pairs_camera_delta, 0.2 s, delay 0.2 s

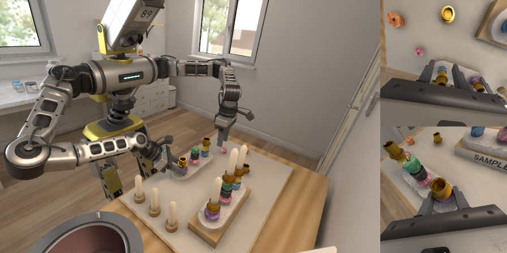R -32 163 761, 73 52 44, 17 48 -86, 45. L 135 60 807, -8 88 47, -54 36 -76, 43. Base. Camera 1372, 7 -88 -47

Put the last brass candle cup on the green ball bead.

R: position x=+0 y=+1 z=+0 rotation rx=+0.0 ry=+0.0 rz=+0.2 grip=-10 | L: position x=+32 y=+23 z=-6 rotation rx=+1.5 ry=-15.1 rz=-8.5 | base forward=+0 left=+0 turn_left=+0.0
